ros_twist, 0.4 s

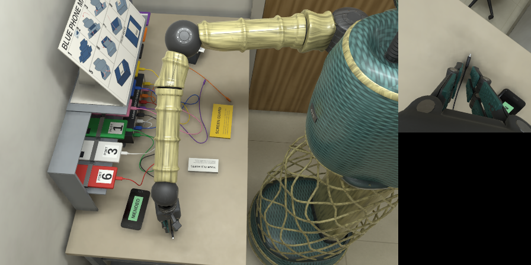R 681 198 36, -1 11 -99, 100 10 0, 20. Base. Camera 617 656 1396, -4 -52 -85, -100 8 0

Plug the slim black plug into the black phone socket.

twist: {linear: {x: 0.001, y: 0.000, z: -0.021}, angular: {x: 0.00, y: 0.00, z: 0.00}}
gripper: {position: 0.020}
cmd_vel: {linear: {x: 0.000, y: 0.000}, angular: {z: 0.000}}
